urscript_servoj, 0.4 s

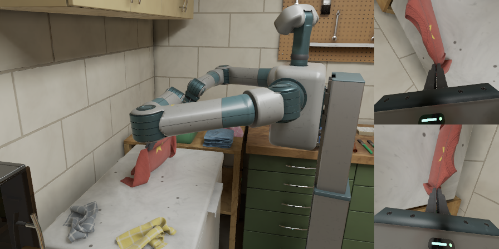R joints 87 28 -93 118 -122 88 -6, 619 -72 164, 47 0 -88, 88 13 46, 4. L joints 83 40 -87 123 -123 88 -15, 619 163 165, 46 0 -89, -88 13 -46, 4. Torso joints 768. Base. Camera -35 1243 665, 38 -87 -30, -91 -40 1
servoj([1.5208, 0.4837, -1.6184, 2.0618, -2.1361, 1.5373, -0.1035]) # right
rq_move(248) # right
servoj([1.4479, 0.7030, -1.5229, 2.1397, -2.1482, 1.5291, -0.2615]) # left
rq_move(248) # left
set_torso([0.768])
set_base([0.000, 0.000, 0.0000])

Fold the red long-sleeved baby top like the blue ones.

servoj([1.4467, 0.4826, -1.6904, 2.1854, -2.2913, 1.5777, 0.0662]) # right
rq_move(252) # right
servoj([1.3571, 0.7209, -1.5802, 2.2698, -2.3215, 1.5573, -0.1105]) # left
rq_move(251) # left
